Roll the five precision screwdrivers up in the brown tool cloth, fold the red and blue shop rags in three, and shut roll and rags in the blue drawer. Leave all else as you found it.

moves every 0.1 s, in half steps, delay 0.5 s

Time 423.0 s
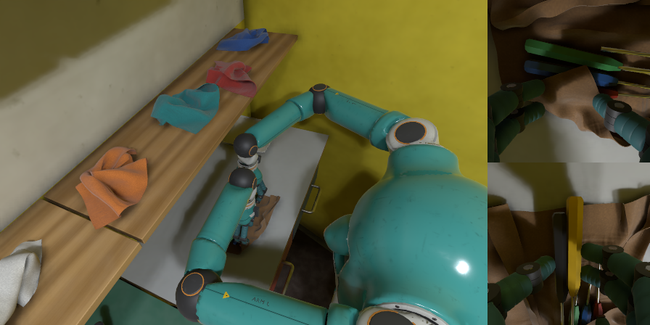C545 R489700405501600499592499461022t500479645i512518646m488517646e549635449 L486702372499600497537503593044t500531646i512470647m488470646e467640301

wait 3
Lt500495500i500505500m500505500
hold
Lt500495500i500505500
Lt500495500i500505500m500505500
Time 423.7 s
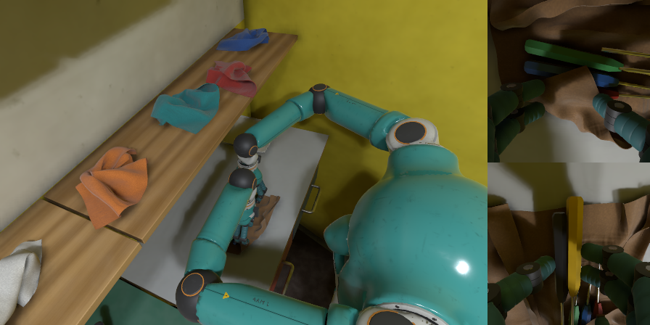C545 R489700405501600499592499461022t500479645i512518646m488517646e549635449 L486702372499600497537503593044t500531646i512470647m488470646e467640301

Lt500495500i500505500
Lt500495500i500505500m500504500
Lt500495500i500505500m500504500
Lt500495500i500505500m500504500
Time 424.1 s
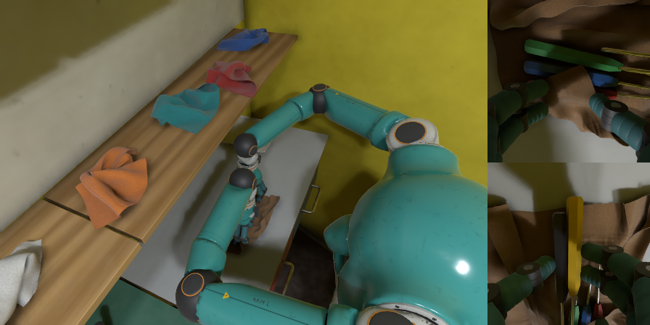C545 R489700405501600499592499461022t500479645i512518646m488517646e549635449 L486702372499600497537503593036t500527646i512474647m488474646e467640301

Lt500495500i500506500m500504500
Lt500495500i500506500m500504500
Lt500495500i500506500m500504500
Lt500495500i500506500m500504500
